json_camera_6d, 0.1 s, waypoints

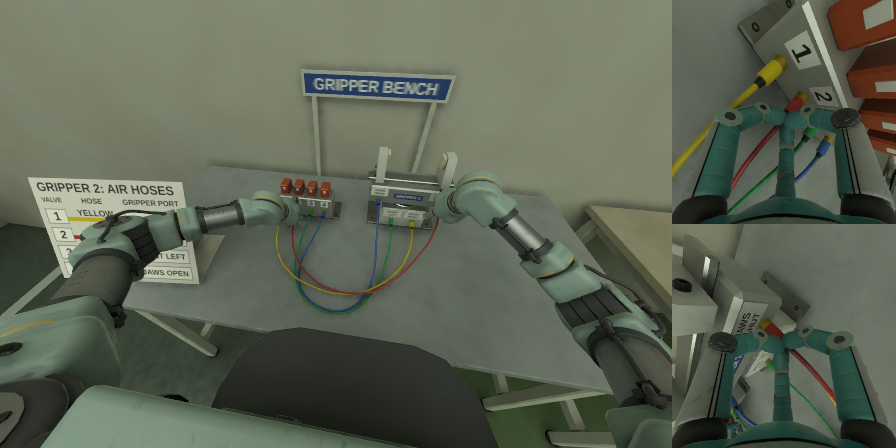R 316 -38 699, 10 10 99, -12 99 -9, 1, tips 0 -8 131, 9 2 135, -9 2 135. L -143 -32 809, 15 3 99, 17 -99 1, 1, tips 0 8 131, 8 -1 136, -9 -1 135. Base. Camera 613, 0 -68 -73
{"right": {"position": [0.316, -0.038, 0.699], "rotation": [0.988, 0.111, -0.107, -0.120, 0.989, -0.088], "gripper": 0.001, "thumb": [0.000, -0.008, 0.131], "index": [0.009, 0.002, 0.135], "middle": [-0.009, 0.002, 0.135]}, "left": {"position": [-0.143, -0.032, 0.809], "rotation": [-0.974, -0.168, 0.154, 0.171, -0.985, 0.008], "gripper": 0.001, "thumb": [0.000, 0.008, 0.131], "index": [0.008, -0.001, 0.136], "middle": [-0.009, -0.001, 0.135]}, "base": [0.000, 0.000, 0.000]}

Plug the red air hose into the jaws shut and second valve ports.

{"right": {"position": [0.316, -0.038, 0.698], "rotation": [0.988, 0.111, -0.107, -0.120, 0.989, -0.087], "gripper": 0.000, "thumb": [0.000, -0.008, 0.130], "index": [0.002, 0.001, 0.127], "middle": [-0.001, 0.001, 0.127]}, "left": {"position": [-0.143, -0.030, 0.808], "rotation": [-0.973, -0.169, 0.154, 0.174, -0.985, 0.018], "gripper": 0.000, "thumb": [0.000, 0.009, 0.130], "index": [0.001, 0.000, 0.128], "middle": [-0.002, 0.000, 0.127]}, "base": [0.001, 0.000, 0.000]}
